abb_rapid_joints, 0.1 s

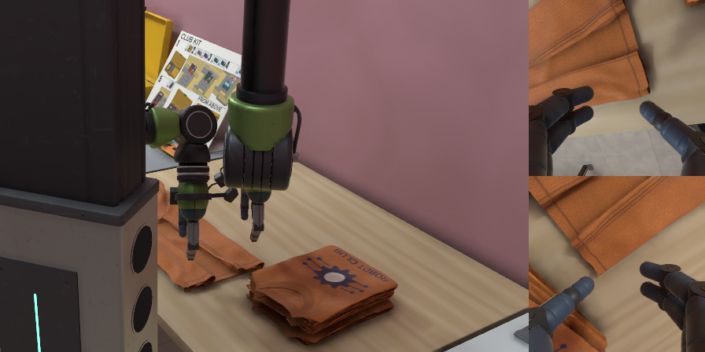R joints -15 -7 95 -4 -113 -11, 395 -139 100, 24 11 -96, 88 40 26, 46, tips 0 -32 146, 12 31 147, -12 31 147. L joints -51 -6 94 24 -94 77, 282 -45 97, 24 12 -96, -87 -41 -27, 46, tips 0 32 145, 12 -31 146, -12 -31 147. Torso joints 798. Base. Camera -877 -465 770, 89 22 -39, 26 -96 6
T_ROB_R: MoveAbsJ [-15.0,-6.7,94.9,-4.4,-112.6,-10.7], vmax, fine, tool0;
T_ROB_R: g_MoveTo 46.1;
T_ROB_R: Set_thumb [0.0,-31.9,145.8];
T_ROB_R: Set_index [11.5,31.2,146.7];
T_ROB_R: Set_middle [-11.5,31.3,146.9];
T_ROB_L: MoveAbsJ [-51.2,-6.4,94.1,23.8,-94.0,76.7], vmax, fine, tool0;
T_ROB_L: g_MoveTo 46.2;
T_ROB_L: Set_thumb [0.0,32.0,145.2];
T_ROB_L: Set_index [11.5,-31.4,146.3];
T_ROB_L: Set_middle [-11.5,-31.2,147.0];
Set_torso [797.7];
Set_base [0.0,0.0,0.0];

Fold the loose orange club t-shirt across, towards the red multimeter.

T_ROB_R: MoveAbsJ [-16.0,-4.0,89.4,-4.7,-112.7,-9.8], vmax, fine, tool0;
T_ROB_R: g_MoveTo 46.2;
T_ROB_R: Set_thumb [0.0,-32.0,145.8];
T_ROB_R: Set_index [11.5,31.3,146.7];
T_ROB_R: Set_middle [-11.5,31.4,146.9];
T_ROB_L: MoveAbsJ [-48.4,-5.9,91.0,26.5,-93.0,73.4], vmax, fine, tool0;
T_ROB_L: g_MoveTo 46.1;
T_ROB_L: Set_thumb [0.0,31.8,145.2];
T_ROB_L: Set_index [11.5,-31.5,146.2];
T_ROB_L: Set_middle [-11.5,-30.9,147.0];
